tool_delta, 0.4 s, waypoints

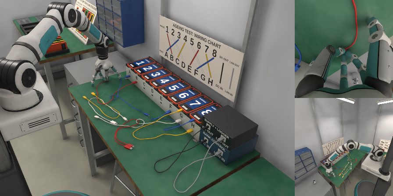R -269 844 1439, -1 100 0, -39 0 92, 2, tips 0 -8 144, 89 -29 145, 7 7 145, -6 8 145, -89 -29 146. Base. Camera 861, -1 57 82, 100 1 0

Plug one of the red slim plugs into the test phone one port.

R499500502500500500514t500490502i518494488m504507501r495506501l481494488 B500500500
